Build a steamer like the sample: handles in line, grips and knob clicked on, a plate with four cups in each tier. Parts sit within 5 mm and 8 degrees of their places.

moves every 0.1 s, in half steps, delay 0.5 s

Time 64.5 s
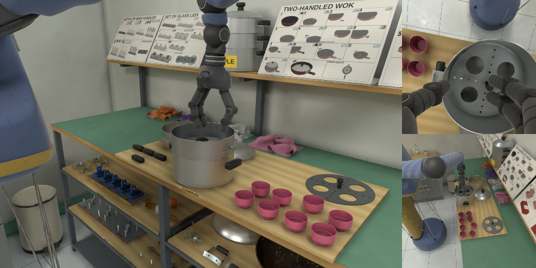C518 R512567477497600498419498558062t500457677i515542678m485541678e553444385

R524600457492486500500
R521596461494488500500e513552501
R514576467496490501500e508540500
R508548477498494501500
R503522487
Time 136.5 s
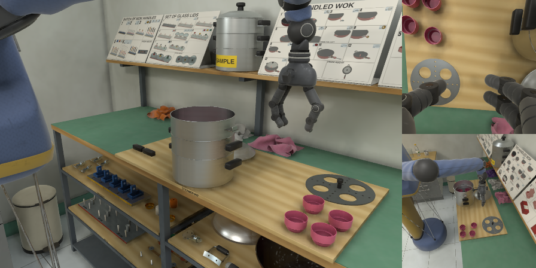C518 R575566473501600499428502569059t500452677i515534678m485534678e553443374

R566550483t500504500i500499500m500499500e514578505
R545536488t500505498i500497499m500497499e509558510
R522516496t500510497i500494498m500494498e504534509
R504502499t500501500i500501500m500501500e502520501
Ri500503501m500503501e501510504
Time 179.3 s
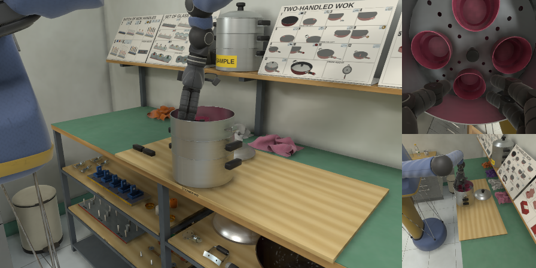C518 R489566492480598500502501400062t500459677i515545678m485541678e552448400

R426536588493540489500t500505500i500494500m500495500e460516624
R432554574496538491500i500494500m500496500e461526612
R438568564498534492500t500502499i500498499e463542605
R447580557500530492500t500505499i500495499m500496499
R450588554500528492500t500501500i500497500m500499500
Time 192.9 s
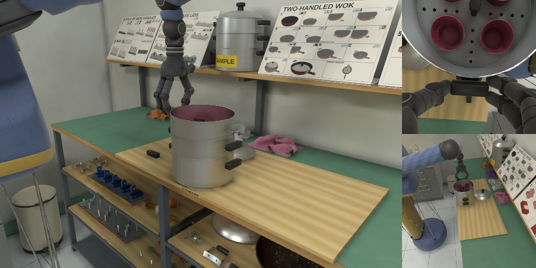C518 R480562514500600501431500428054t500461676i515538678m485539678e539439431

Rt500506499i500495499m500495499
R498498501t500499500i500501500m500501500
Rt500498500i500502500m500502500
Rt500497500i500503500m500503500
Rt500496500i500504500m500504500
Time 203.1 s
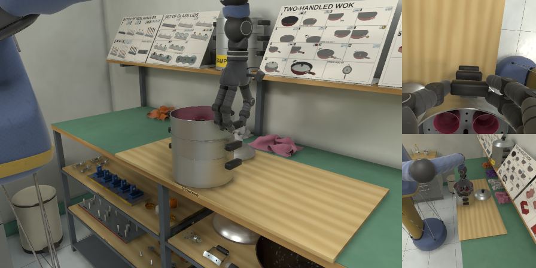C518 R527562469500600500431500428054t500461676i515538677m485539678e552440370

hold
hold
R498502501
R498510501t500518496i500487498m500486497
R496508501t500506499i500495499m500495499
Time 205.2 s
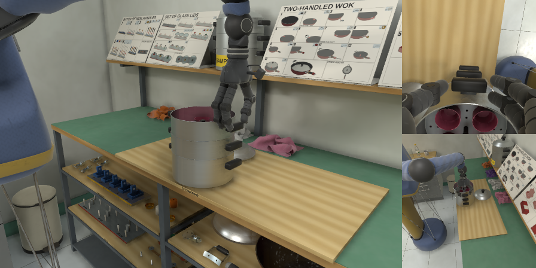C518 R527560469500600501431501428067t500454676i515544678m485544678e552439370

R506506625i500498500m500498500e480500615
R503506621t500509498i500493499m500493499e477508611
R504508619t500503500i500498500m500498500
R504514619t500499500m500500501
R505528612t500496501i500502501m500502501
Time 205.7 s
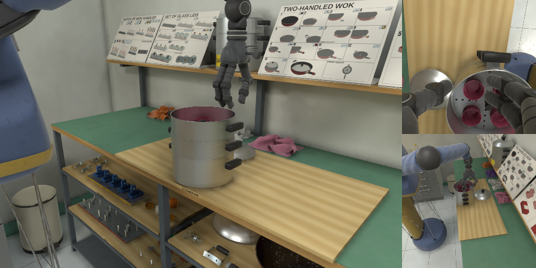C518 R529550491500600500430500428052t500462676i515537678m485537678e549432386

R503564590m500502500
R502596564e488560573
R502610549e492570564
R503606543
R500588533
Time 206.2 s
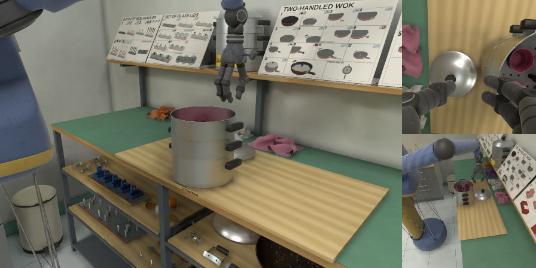C518 R531553524500600500430499428045t500466676i515533678m485533678e542434418

R500560523
R499530511
hold
hold
hold
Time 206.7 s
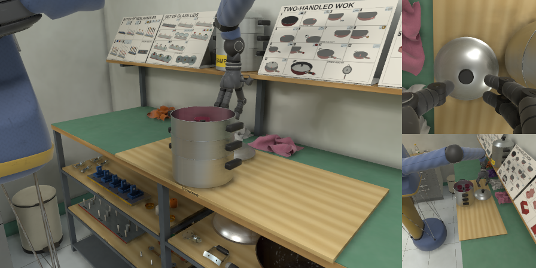C518 R532579541500600499430499428047t500464676i515534678m485535678e538449439

hold
hold
hold
R498498499
hold
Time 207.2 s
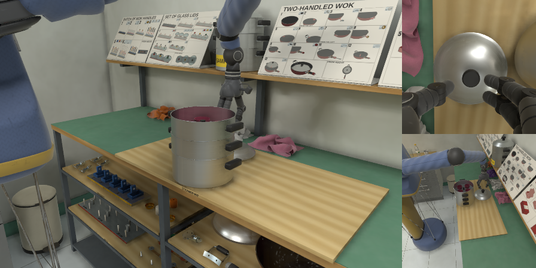C518 R532585543500600500431500428047t500464676i515534678m485535678e537455442

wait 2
R496522499
R496548499
R496558499
R496548501t500504500i500495500m500496500
R496528499t500512500i500488500m500488500
R496506499i500488500
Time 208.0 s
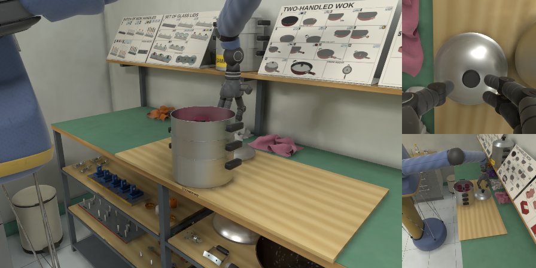C518 R533585543500600500431501428047t500464676i515534678m485535678e537456442

Rt500502499i500498499m500498499
Rt500509496i500494497m500493497
Rt500521491i500486494m500485494
R498494501t500528488i500480493m500480493
R496474501i500480493m500480493e493482506
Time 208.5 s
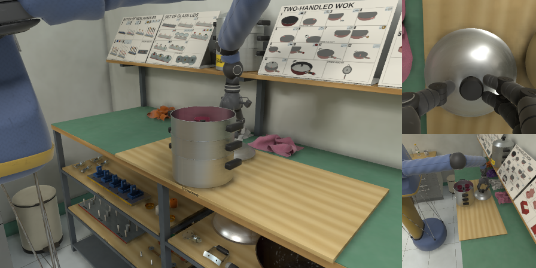C518 R532598543500600500430500428040t500468677i515530678m485531678e538464444

R496448499t500528488i500477492m500477492e494466500
R496414499m500476492e496454491
R497390497
R497380497
R498378499
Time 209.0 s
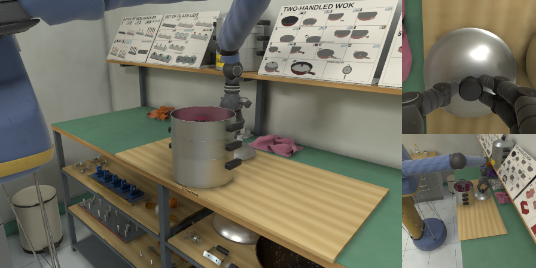C518 R532598543500600500431500428029t500474675i515525677m485527677e538464444

R495380497
R493378498e481436492
R488382487e481432484
R482388470
R470412442
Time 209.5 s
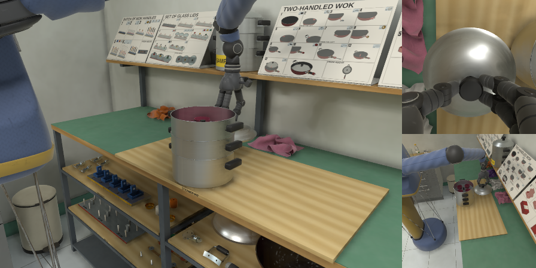C518 R532575543501600501430501428028t500475675i515525677m485527677e537449440

R459438416498500501500e513458432
R453464401e507446424
R450478395e508456421
R448490396e517482423
R451498399e521496424
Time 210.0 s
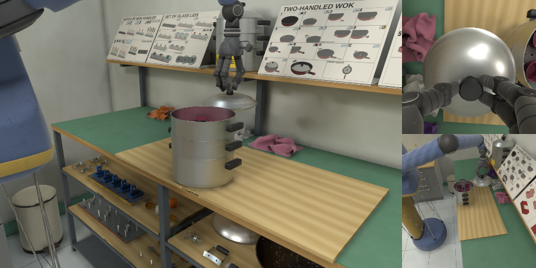C518 R530544539501600501431501428028t500475675i515525677m485527677e534430432

R461504421
R471508446
R483506474
hold
hold
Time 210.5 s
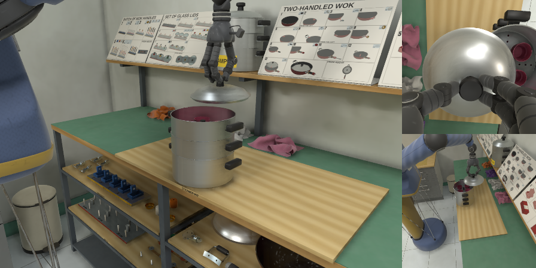C518 R518535513501600501431502428028t500475675i515525677m485527677e537419409

hold
hold
hold
R497496497
hold
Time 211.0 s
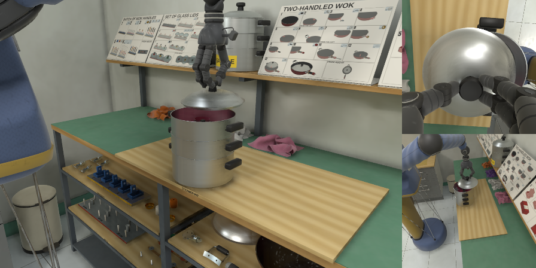C518 R512537500501600501431501428028t500475675i515525677m485527677e540419400

R496494499
hold
R496496501
hold
R490498492
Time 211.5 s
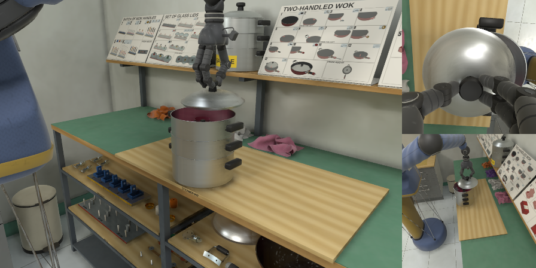C518 R512537500500600500431500428028t500475675i515525677m485527677e540419400

R476500479
R464506466498500501500
R458514459e509508485
R465522468499500502500e508512490
R479524485
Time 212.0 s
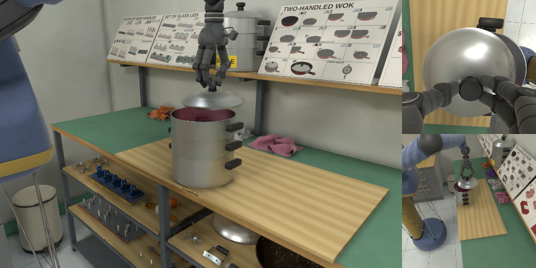C518 R512537500500600500431500428028t500475675i515525677m485527677e540419400

R493522498
R498518501
R498514499t500514495i500488496m500488496
Rt500501500i500499500m500499500
R496498499t500498500i500501500m500501500
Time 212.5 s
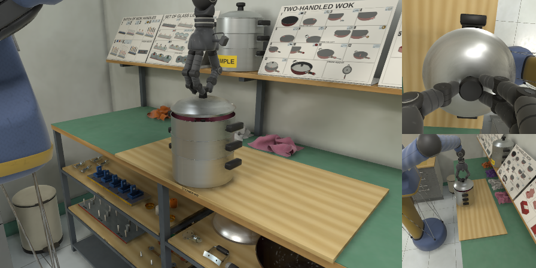C518 R504541491500600500431499428028t500475675i515525677m485527677e542420397

Rt500498500i500503500m500503500
Rt500497500i500504500m500504500
Rt500496500i500506500m500505500
Rt500494500
Rt500496501
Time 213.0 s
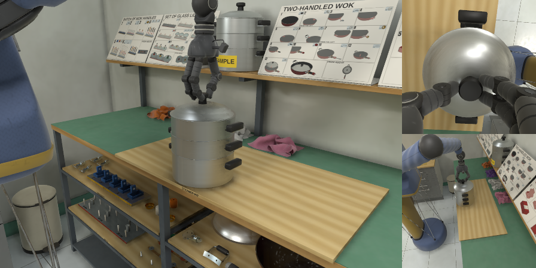C518 R504545491499600499431499428031t500473676i515526677m485527677e543423397

hold
Rt500499501i500501501
R496486501t500492500i500508500m500507500
R496464501
R492434494t500492500i500508500m500508500e487466481
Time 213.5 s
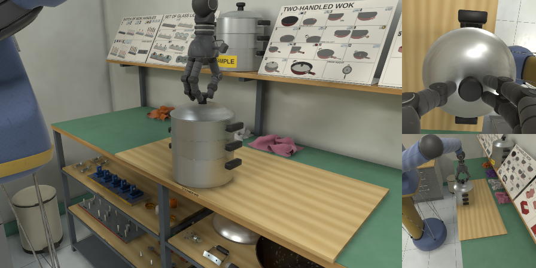C518 R504546492499600499431499428043t500467676i515532677m485533678e543424398

R481408484t500493500i500508500m500508500e481452468
R465400470e479450458
R448410452e481458451
R448428450e478458454
R456448460e470450464
R471468477e473458476
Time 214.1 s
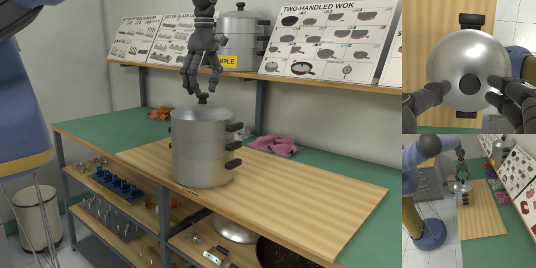C518 R504538491499600499431499428059t500458676i515540678m485539678e541419395

hold
hold
R498500501
hold
hold
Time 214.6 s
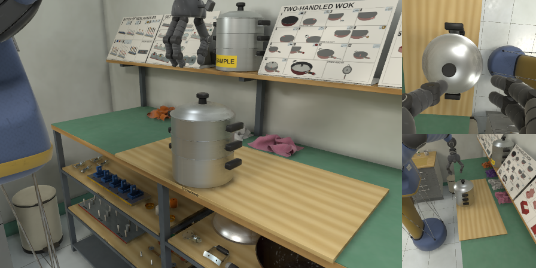C518 R493517480500600500431500428069t500454676i515545678m485545678e534405383

hold
hold
hold
hold
hold
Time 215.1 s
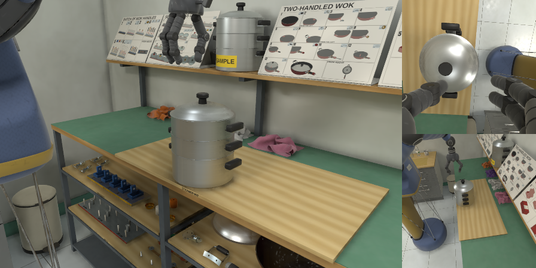C518 R491516479499600499431499428069t500454676i515545678m485545678e533402382

hold
hold
hold
hold
hold
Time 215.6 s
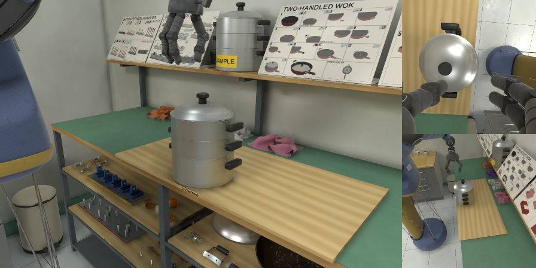C518 R491516479499600499431499428069t500454676i515545678m485545678e533402382

hold
hold
hold
hold
hold
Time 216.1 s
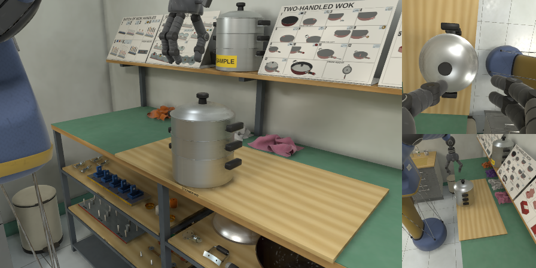C518 R491516479499600499431499428069t500454676i515545678m485545678e533402382

done
